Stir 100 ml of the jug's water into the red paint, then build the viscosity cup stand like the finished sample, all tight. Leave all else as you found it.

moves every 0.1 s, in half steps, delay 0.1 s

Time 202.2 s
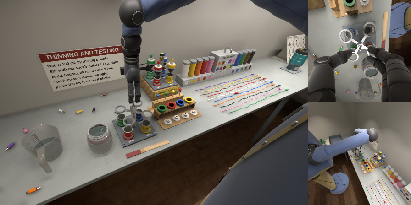C539 R483614396500600500527500404042t500467676i515532678m485532678e575487434

B499503501
B495511504
B489523509
B482534513
R493494487 B477544517
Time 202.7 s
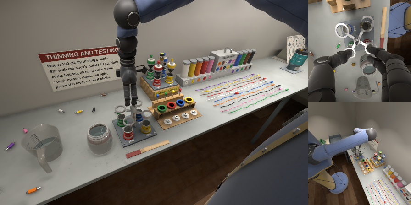C539 R476615386500600499529499404042t500467676i515532678m485532678e566487425

B474551520
B472556522
B472557522
B473555521
B475550520
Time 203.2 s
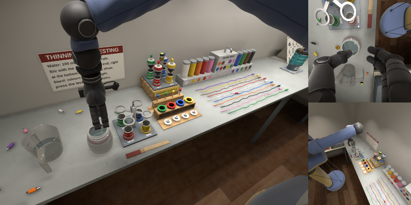C539 R451614348500600500537500407042t500467676i515532678m485532678e539487395

B478543517
B483533513
B489521509
B495509504
hold
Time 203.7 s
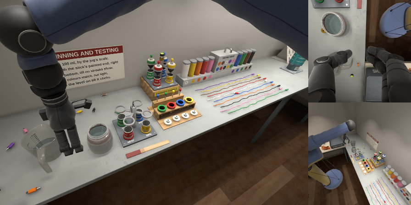C539 R440614327501600500541500409042t500467676i515532678m485532678e526487378

hold
hold
hold
hold
hold
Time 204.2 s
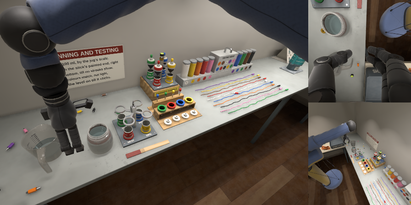C539 R441614327500600500540500409042t500467676i515532678m485532678e526487378

hold
hold
hold
hold
R496490507500490500500
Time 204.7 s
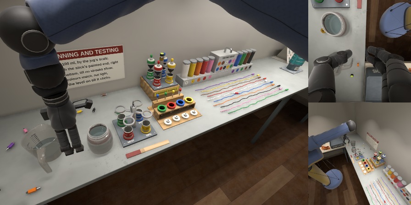C539 R441614328500600500540500409042t500467676i515532678m485532678e526487378

R494486524500478500500
R488502552500456500500
R483526577500434500500
R478536591503424499500e504502502
R477536592503424499500e498500499
